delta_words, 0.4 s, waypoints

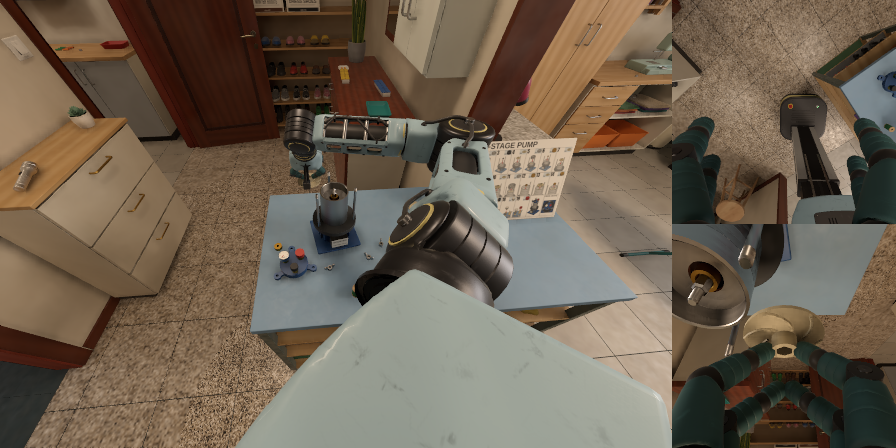R -83 422 566, -5 83 55, -100 0 -9, 15, tips 18 -15 131, 19 16 131, -19 7 128, -19 -6 128. L -425 136 -16, 0 100 0, 55 0 83, 112, tips 19 66 131, 19 -66 131, -19 -66 131, -19 66 131. Base. Head -57 50. Camera 696, 0 77 64, 100 0 0

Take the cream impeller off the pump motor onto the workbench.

R left 66 down 160 away 8 tipaway 1 cw 19 close 14t500508497i500487495m500497499r500504498 L near 1 tipaway 0 B500500500
